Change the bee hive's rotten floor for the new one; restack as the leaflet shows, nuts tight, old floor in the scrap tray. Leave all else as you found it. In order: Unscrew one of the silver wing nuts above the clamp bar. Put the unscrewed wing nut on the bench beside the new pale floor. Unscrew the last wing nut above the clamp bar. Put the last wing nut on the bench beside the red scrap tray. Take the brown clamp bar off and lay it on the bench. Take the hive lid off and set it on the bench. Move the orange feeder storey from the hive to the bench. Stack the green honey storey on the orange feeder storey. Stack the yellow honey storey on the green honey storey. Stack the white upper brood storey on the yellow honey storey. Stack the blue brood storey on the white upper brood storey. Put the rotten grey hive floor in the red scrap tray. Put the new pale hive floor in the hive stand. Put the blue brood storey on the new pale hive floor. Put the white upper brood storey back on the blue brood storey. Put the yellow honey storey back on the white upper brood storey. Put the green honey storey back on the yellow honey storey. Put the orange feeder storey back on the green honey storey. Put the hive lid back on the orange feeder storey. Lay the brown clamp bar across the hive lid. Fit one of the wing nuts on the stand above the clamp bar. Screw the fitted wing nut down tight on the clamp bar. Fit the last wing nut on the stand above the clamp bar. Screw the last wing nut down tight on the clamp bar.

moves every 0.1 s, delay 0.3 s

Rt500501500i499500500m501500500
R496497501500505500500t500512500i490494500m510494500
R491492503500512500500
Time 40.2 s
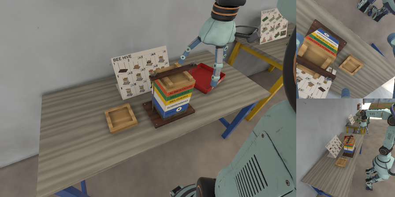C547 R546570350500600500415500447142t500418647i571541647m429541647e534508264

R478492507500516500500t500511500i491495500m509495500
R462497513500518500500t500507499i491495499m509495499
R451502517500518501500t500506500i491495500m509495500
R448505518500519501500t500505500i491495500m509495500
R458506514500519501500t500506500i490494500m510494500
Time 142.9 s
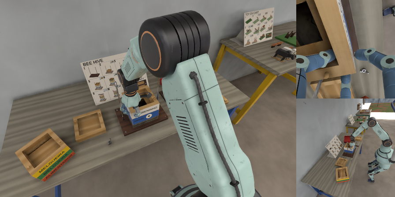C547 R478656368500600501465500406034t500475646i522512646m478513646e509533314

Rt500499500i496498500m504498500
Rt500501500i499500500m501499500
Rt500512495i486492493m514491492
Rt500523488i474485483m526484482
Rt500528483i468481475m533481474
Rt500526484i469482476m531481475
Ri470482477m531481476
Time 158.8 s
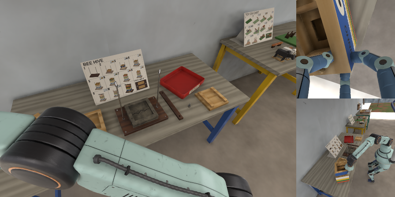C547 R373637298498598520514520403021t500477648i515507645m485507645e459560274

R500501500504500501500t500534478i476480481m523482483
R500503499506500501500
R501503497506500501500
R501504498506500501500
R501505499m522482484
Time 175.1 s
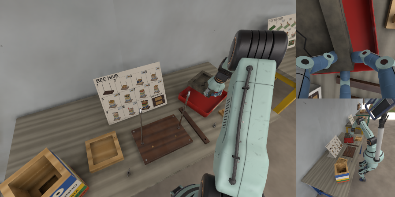C547 R595662408502597525496525403022t500479647i516508645m484508646e563547331

R502508499
R502521499501501501500
R502524500
R501518501501500500500
R500509500
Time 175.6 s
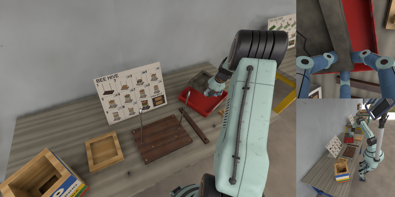C547 R596664408501597525496525403022t500480647i516508645m484508646e565549333

R499502499
hold
hold
R500509501498500501500
R500520501496500502500
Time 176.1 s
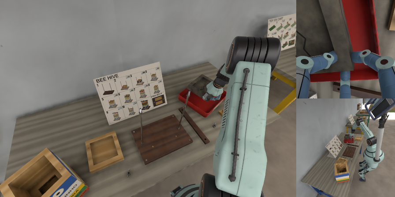C547 R596671408501597525496525403022t500480647i516508645m484508646e565552335

R500525500497500502500t500533477i478481484m524479483
R500524500
R500521500
R500517500
R500509500
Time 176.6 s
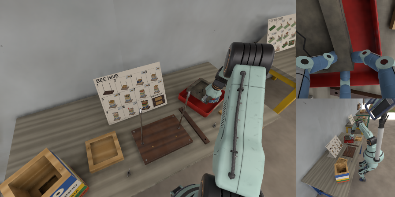C547 R596679408499598519495519402022t500480646i516508645m484508646e567560339

hold
hold
hold
hold
hold
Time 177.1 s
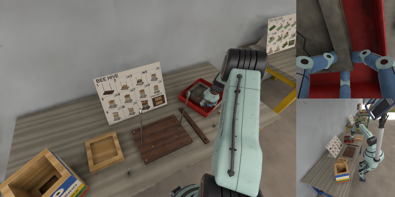C547 R596686408499598520495520402022t500480646i516508645m484508646e568563340

R500501501
R500504501501499501500
R500505500
R501505500
R500505500
R500504500t500534476i479481485m523478483
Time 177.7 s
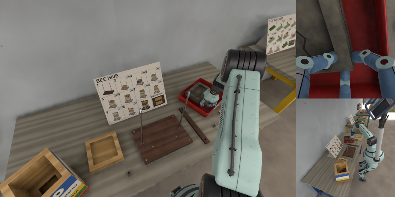C547 R596687408498598520496520402022t500480646i516508645m484508646e568565341

R500499500
hold
hold
hold
hold
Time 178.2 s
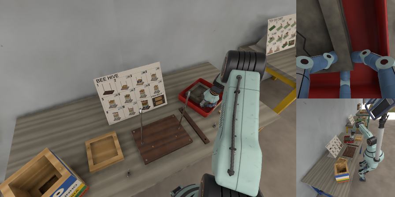C547 R596688408498598520496520402022t500480646i516508645m484508646e569565341

hold
R500500500500500500500t500519490i489490494m513489493
Rt500501500i499500500m501500500
Rt500498500i502501500m498501500
Rt500496500i503502500m497502500
Rt500497499i504502500m497501500
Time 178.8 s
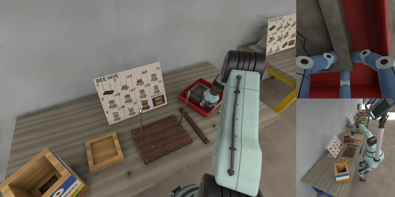C547 R596688408498598519496519402022t500479646i516508645m484508646e569565341

Ri503501500m497501500
Ri501500500
Ri501501501m497502500
Rt500499500i502502501
Rm498502500
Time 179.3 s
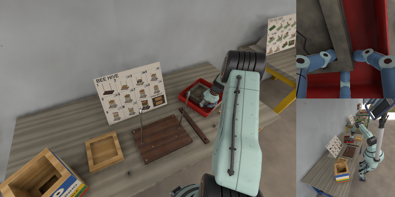C547 R596688408498598520496520402032t500474646i520511645m479511646e569565341

hold
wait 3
R500494499
R500483499
R500475500
R500474501
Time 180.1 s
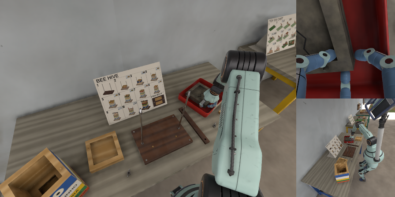C547 R596688408498598520496520402036t500474646i522512646m477513646e569564340

R492478498499496500500
R479484493499489500500
R464488488499481500500
R453492484498474499500
R446495482498471499500
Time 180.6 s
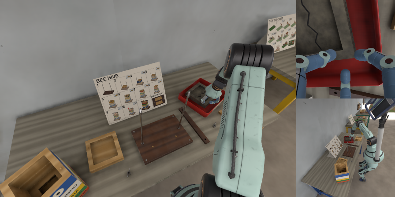C547 R594676407497598519500519402036t500474646i522513646m477513646e565555337

R443496481498469499500
R443496481497469499500
R442497480497468499500
R442498480498469499500
R442498481499469499500
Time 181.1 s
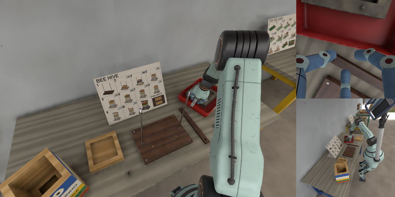C547 R566672398491599513549516414036t500474646i522513646m477513646e551545333

R442498481499469498500
R443499480498469498500
R443500479499470498500
R442502478499470499500
R443502478499470499500
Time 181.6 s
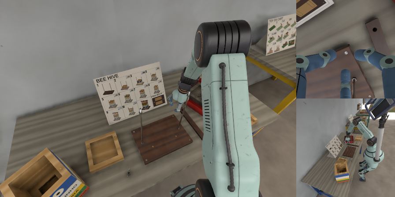C547 R535671387490599504589511456036t500474646i522513646m477513646e535540330

R443503478500469498500
R443503478501469498500
R443503477500469499500
R443504477500469499500
R443504477501470499500
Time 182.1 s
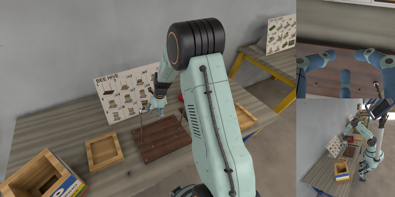C547 R503672375493600499599507512036t500474646i522513646m477513646e518539325

R443503477502470499500
R444503477502469499500
R445505478501470499500
R446506478501471499500
R453506481502475500500
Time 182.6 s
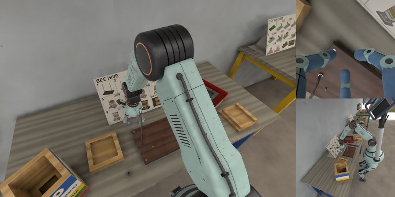C547 R473674363498600498576503565036t500474646i522513646m477513646e501542319

R464506485501481500500
R478505491500488500500
R491503497500495501500
hold
R501500500
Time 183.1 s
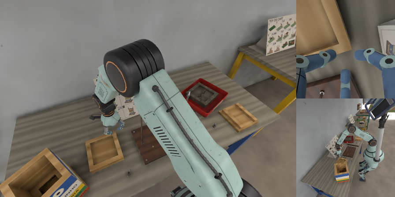C547 R448677353501600500539500592036t500474646i522513646m477513646e488548314

R501500500500500500500
R501506500t500495500i505503500m495503500
R503517502500499500500
R504524502
R502525501
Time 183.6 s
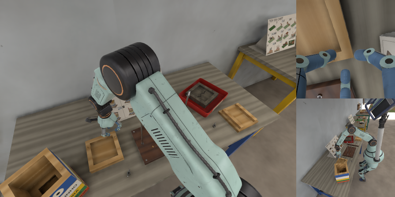C547 R447678353500600500537500593036t500473646i522513646m477513646e488549315

R501519500
R500509500
hold
hold
Rt500504500i496498500m504498500
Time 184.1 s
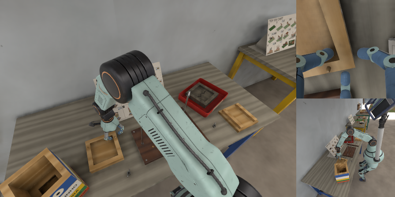C547 R448689353500600500536500593047t500469646i527515646m472516646e485555318

hold
Rt500504500
Rt500504500i496498500m504498500
Rt500504500m504498500
Rt500504500i497498500
Rt500504500i497498500m504498500
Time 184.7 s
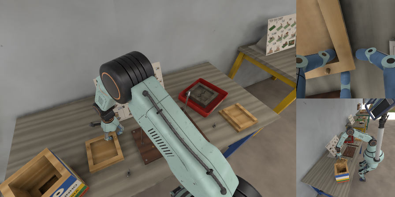C547 R448689353500600500536500593039t500473646i524514646m476514646e485555318

Rt500504500i497498500m504498500
Rt500504500i497498500
Rt500499500i496498500m504498500
Rt500501500i500501500m500500501
Rt500511496i487493494m513493494
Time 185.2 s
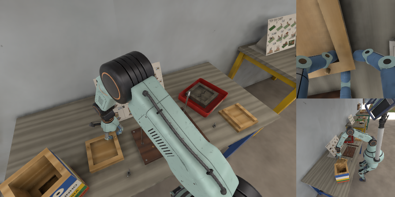C547 R448688353500600500536500593028t500478646i519511646m481511646e485555318

Rt500522489i476486484m525486484
Rt500528483i468481475m533481474
Rt500522488i475484483m526484482
Rt500518491i479486487m522486486
R501498501499500500500
R502489503491500503500m522485485
R502479504484500506500
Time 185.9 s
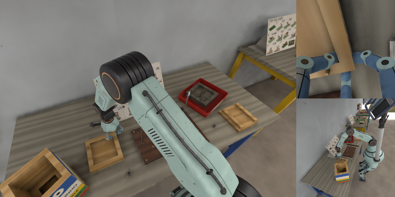C547 R448689353500600500536500593022t500481645i516511645m484510646e485555318

R501470504486500506500t500520489i478485486m524486484
R499464503491500504500t500525486i476485484m526485483
R496452504495500502500t500528483i473484481m528484480
R494443506t500529482i472484480m529483479
R492438508m528483479
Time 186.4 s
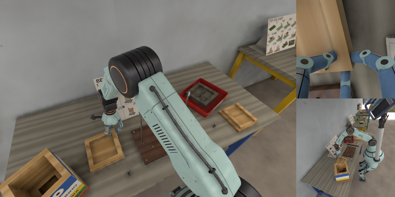C547 R448677354493598482535519592022t500478647i516508644m485509645e491551320

R490438510i472483480
R487439513
R485439515
R484441517
R484442517
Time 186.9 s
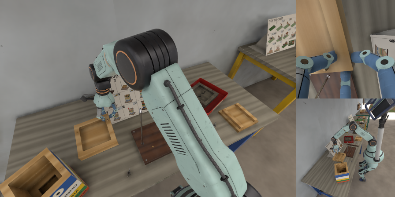C547 R443645360493598481535520591022t500479647i516509644m485509645e497540313

R488443512
R494449506i473482480m528482479
R498468502
hold
hold
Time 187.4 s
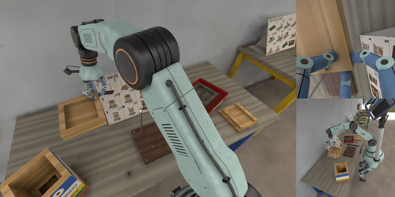C547 R437614367493598481536520591022t500479647i516509644m484509645e497539313

Rt500529482m527481480
hold
hold
B497500500
B487499500
R501499499 B473497501
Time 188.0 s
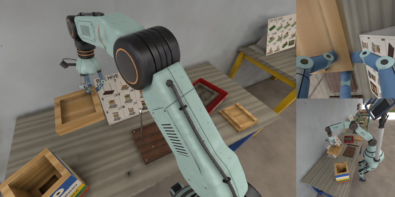C547 R436611367493598481535520591022t500479647i516508644m484509645e497539313

Ri474482481 B459496501
B449495501
R501498498499500501500 B442495501
B441494502
R500499500498500501500t500530481i474481481m526480480 B442494502
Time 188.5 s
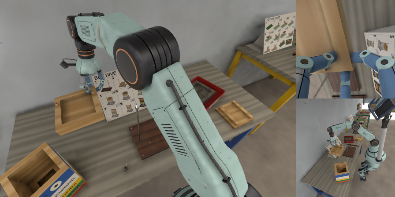C548 R436612367493598481536521591022t500479647i516508644m484509645e499539310

B447495501
B455496500
R499501501 B466497501
B480498501
Ri475481482
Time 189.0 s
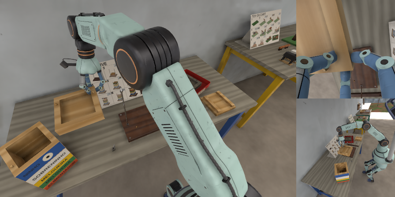C547 R436611367492598480535521591022t500479647i516508644m484508645e498539312

hold
hold
hold
hold
Rm525480481
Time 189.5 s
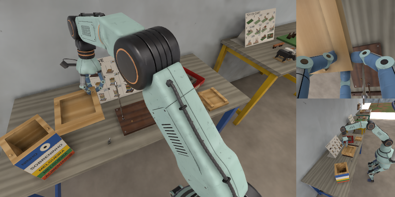C547 R436612367492598480535522591022t500479647i516508644m484508645e497539313

hold
hold
Rt500531480i476481483
hold
R500499500499496500500
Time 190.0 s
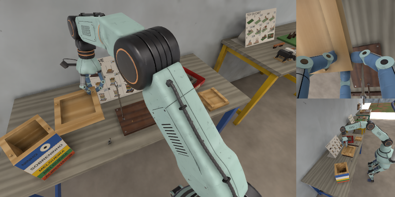C547 R436612367492598480535521591022t500479647i516508644m484508645e497539313

R500501500499484500500
R501505499499472501500
R504512497499466501500
R509520493499464500500
R515526488499463500500
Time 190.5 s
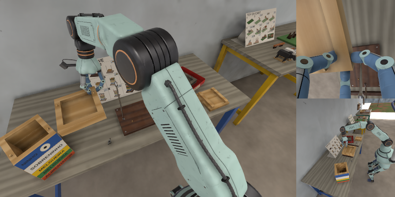C547 R436612367496598479520521596022t500479647i516508645m484508645e495542314

R520528485499463500500i477481484m524480482
R525530483499463500500
R526529482499463500500
R524528482499462500500
R522527483500463499500
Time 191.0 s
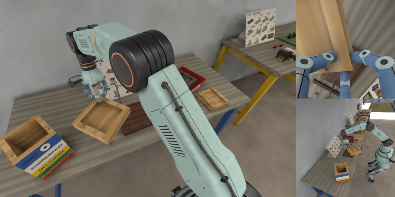C547 R444625361509598481455521586022t500479647i516508645m484508645e495539311

R521526484500463499500
R520524484499463499500
R518523485499463499500
R517524486500463499500
R518524488500463499500t500532479i478481484m524480483
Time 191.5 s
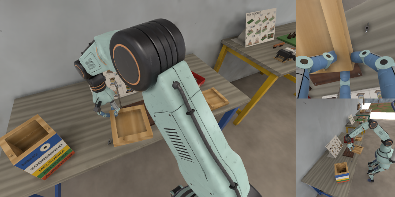C547 R457641352519598492409520536022t500479647i516508645m484508645e498532305

R518523491500463499500
R518523497500463499500
R517523504501463499500
R517524514501463499500
R517525524501463499500
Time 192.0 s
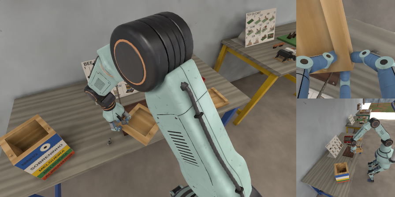C547 R467655346519598506407520468022t500479647i516508645m484508645e499530303

R516525536501465499500
R514523541501469499500i479481485m523480483
R511520535501477499500
R507516523502485500500
R503508512502493500500
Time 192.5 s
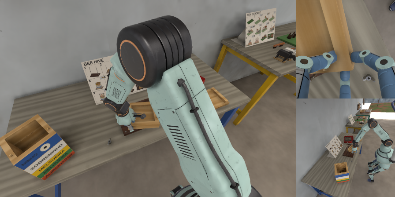C547 R476669359511598516449519416022t500479647i516508645m484508645e501536312

hold
hold
R500498500502501499500
hold
R500499500503500499500t500532478i480481485
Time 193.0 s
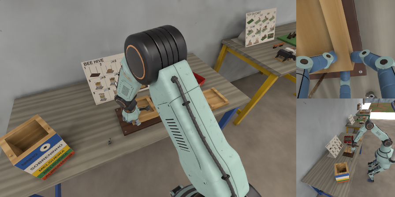C547 R478675367507598518466519408022t500479647i516508645m484508645e501540317

R499503500504500498500
R498506500505501498500
R498507500505501498500
R498506500504501498500
R499506500
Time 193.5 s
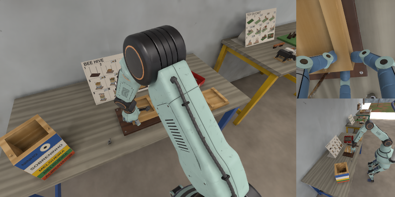C547 R478676367509597522466523409022t500479646i516508645m484508645e499541317

R499507501
R500506501502500500500
R500506500t500533478i481481486m522480484
R500507500
R500506500
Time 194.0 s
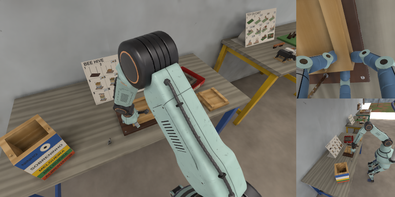C547 R478681368511596525465527410022t500479646i516508645m484508645e497544318

R500504501
hold
hold
R501490501499500500500
R501481502
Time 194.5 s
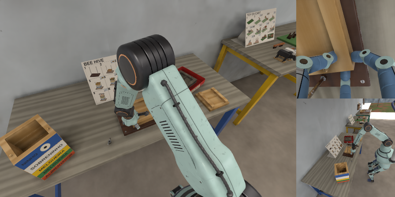C547 R478683367510596526465528410022t500479646i516508645m485508645e496546319

R500484502499500500500
R500493500
Rm521479484
hold
R500499500
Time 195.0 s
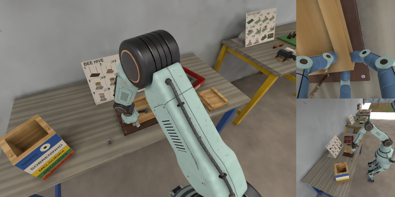C547 R478678368510597523465525410022t500479646i516508645m484508645e498542318

R499500500501501500500
R498501500500502501500
R499504500
R500506501
R500506501
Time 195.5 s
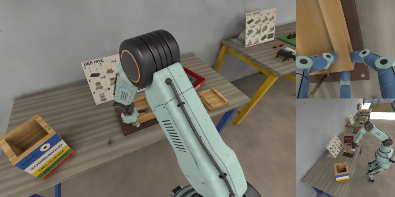C547 R477679368510597522464524410022t500479646i516508645m484508645e498543318

R500505500
R500506500
R500507500
R500504501t500533478i481482487m520478484
R500501500
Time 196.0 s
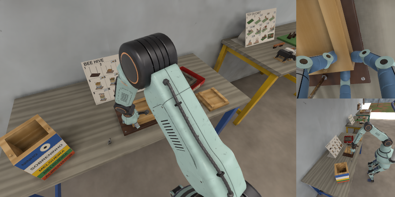C547 R477683368509597522463524410022t500479646i516508645m484508645e497546320

hold
hold
R500499500
hold
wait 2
R500499500
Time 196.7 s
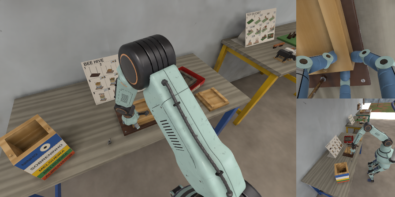C547 R477683367509597522463524410022t500479646i516508645m484508645e497546320

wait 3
R500500500500500500500t500524486i486489492m515485490
R500501501t500508497i496496498m504495498
R500502501t500499500i501501500m499501500
Rt500497500i503501500m497501500
Rt500495500i505503500m494503500
Rt500490500i510506501m489506501
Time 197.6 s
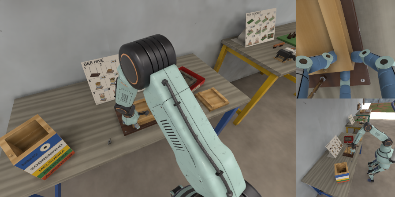C547 R477683368509597521463523410023t500478646i517508645m484508645e497546320

Ri510507501m489507501
Rt500495500i506505501m494505501
Rt500500499
Rt500501500
Rt500501500
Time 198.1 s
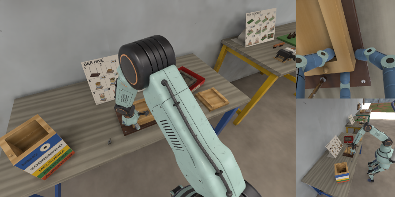C547 R477684368509597522463524410047t500467647i527515646m473515646e497547320

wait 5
R500497500
R500488500
R499479499
R495476497
R488476492499499500500
R477476484498497500500
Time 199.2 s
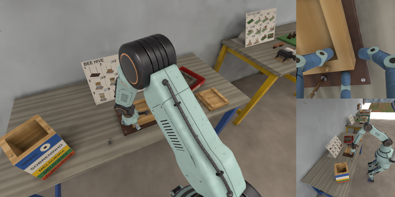C547 R477680368509597522463524410048t500468646i528516646m472516646e498543318

R466474478498496500500
R460474473498495501500
R457474471497495501500
R456474470497495501500
R456474470497495501500
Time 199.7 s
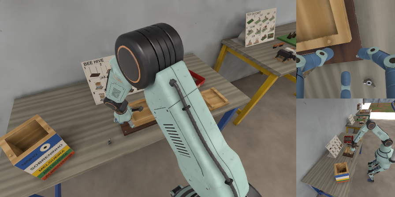C547 R465667360508598521467522408048t500468646i528516646m472516646e497535308

R455475470497494501500
R455475471497494501500
R456475471497493501500
R456475471496493501500
R455475471496493501500
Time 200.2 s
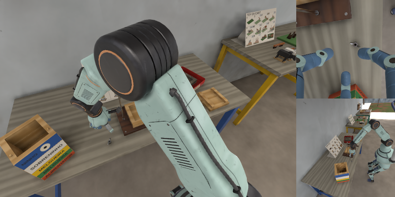C547 R441652344505598517477518404048t500468646i527516646m472516646e492532297

R455476471496493501500
R455477471496493500500
R455477471496493501500
R454478470496492501500
R453481471497492501500
